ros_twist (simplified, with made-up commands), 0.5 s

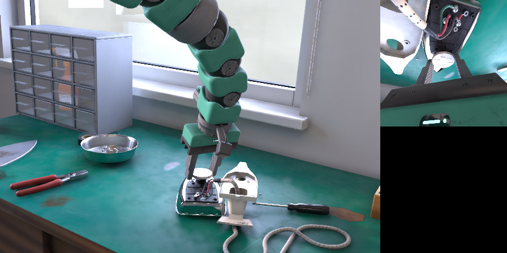R 664 -136 60, 19 29 -94, -86 52 -1, 48. Camera -94 -589 434, 80 52 -29, 55 -83 5

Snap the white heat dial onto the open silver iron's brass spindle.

twist: {linear: {x: 0.000, y: 0.001, z: -0.002}, angular: {x: 0.00, y: 0.00, z: 0.00}}
gripper: {position: 0.036}
